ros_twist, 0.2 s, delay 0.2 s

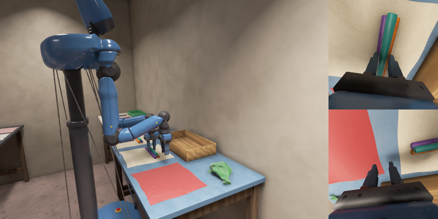R 368 -240 85, 0 0 -100, -4 100 0, 32. L 342 -35 38, 0 0 -100, 100 4 0, 30. Base. Camera -22 -1254 541, 36 92 -17, 93 -37 -4

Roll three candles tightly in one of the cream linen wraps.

right_twist: {linear: {x: -0.002, y: 0.003, z: 0.117}, angular: {x: 0.00, y: 0.00, z: 0.00}}
right_gripper: {position: 0.032}
left_twist: {linear: {x: -0.002, y: -0.004, z: 0.116}, angular: {x: 0.00, y: 0.00, z: 0.00}}
left_gripper: {position: 0.030}
cmd_vel: {linear: {x: 0.000, y: 0.000}, angular: {z: 0.00}}
